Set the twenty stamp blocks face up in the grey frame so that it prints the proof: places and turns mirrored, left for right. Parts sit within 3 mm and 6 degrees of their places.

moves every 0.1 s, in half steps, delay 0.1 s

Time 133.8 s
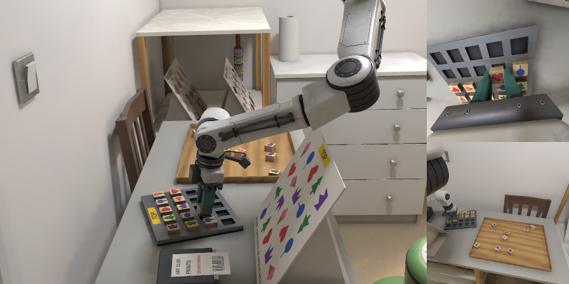C521 R490658537486599510528514405029e572570508

R504504498
R504502498499500498500
R505502498498500495500e486490498
R502504499493500488500
R500504500489500481500
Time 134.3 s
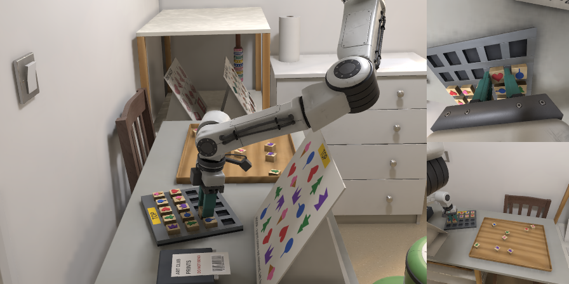C521 R491659536488599509528512405029e569569508

R498506501488500479500
R498508501490500483500
R498508501
R498508501498500496500
hold
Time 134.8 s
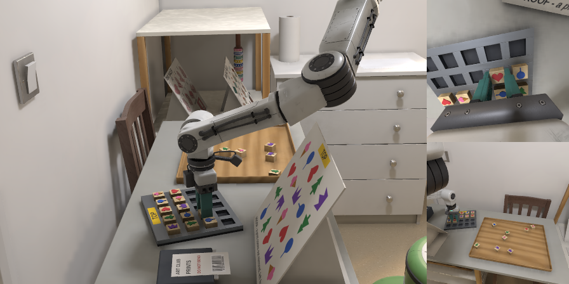C521 R490661537502600501529500404029e559568511

hold
R500502500500500500511
hold
hold
hold
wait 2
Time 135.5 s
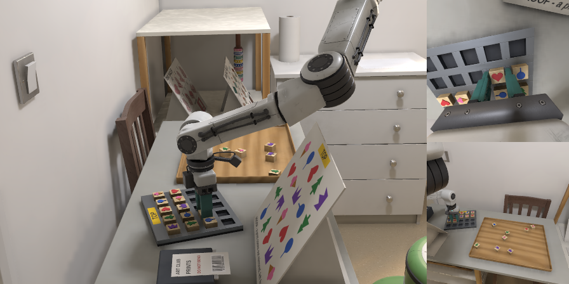C521 R490661536503600501529500404040e559568511

R498496501
R499478503501504502500
R502456504501510502500
R509436516500516500500
R518426531500518500500e507456475
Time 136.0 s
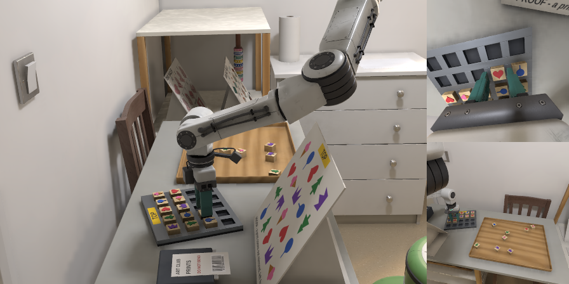C521 R490655537502600501524500403040e560564508

R532426558500518500500
R546432580500518500500
R553446595500520500500
R556456598500520500500e488486499
R559466603502518499500e477494508
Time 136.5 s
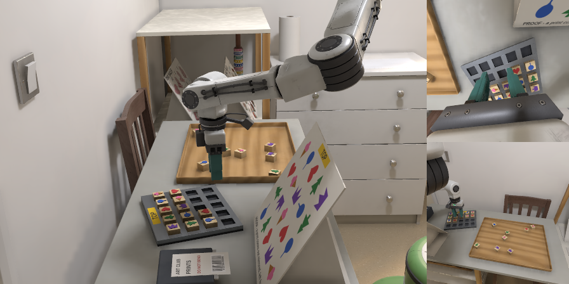C521 R501638556501600500507500400040e561557505

R559472605500518500500e470504516
R558478608500520500500e462512523
R559482609502520499500e455518531
R561488609502518499500e448524540
R560492607500518500500
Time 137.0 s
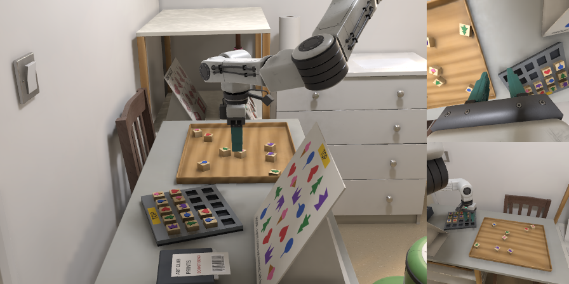C521 R517631585501600501489501401040e550560512

R560498607500518500500
R560506607500518500500
R558518606500520500500
R557530604500520500500
R554546598500518500500e461550594
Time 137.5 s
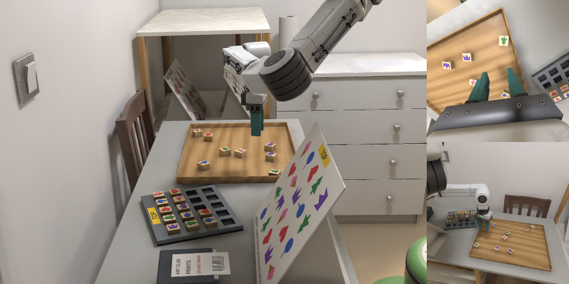C521 R533633613501600500472500404040e535572533

R550558589500518500500
R538564566501520502500
R525564542503518501500
R511550519502514499500
R503532507500508500500
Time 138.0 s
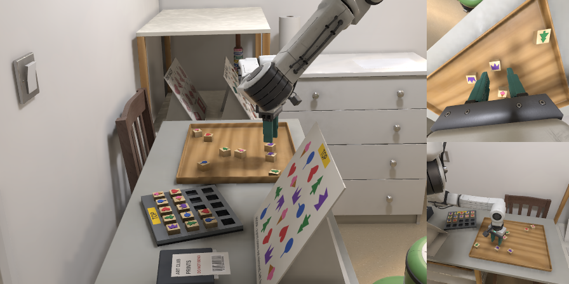C521 R543649631500600500457500410040e532582549

R501514502
R500504500
hold
hold
hold
R500516500500502500500
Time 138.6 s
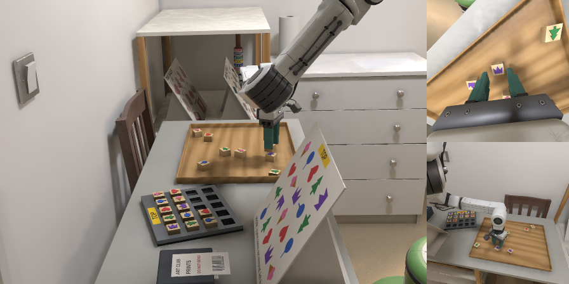C521 R543652631500600500454500411040e532582550

R500532500
R500536500
R500532500
R503524501
R502516499
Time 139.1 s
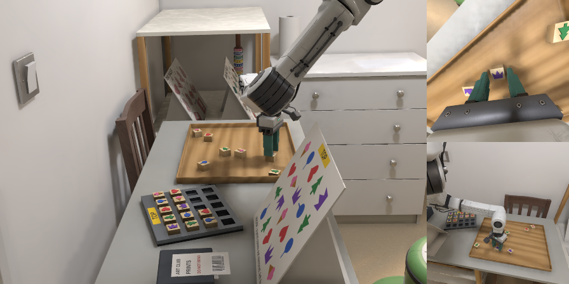C521 R543660631500600500454500411040e534585551

hold
hold
hold
R500500500500500500460
hold
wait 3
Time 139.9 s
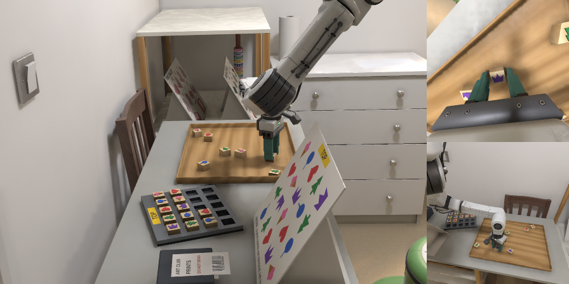C521 R543662631500600500454500411035e534585551

hold
hold
hold
R500488500
R500468500
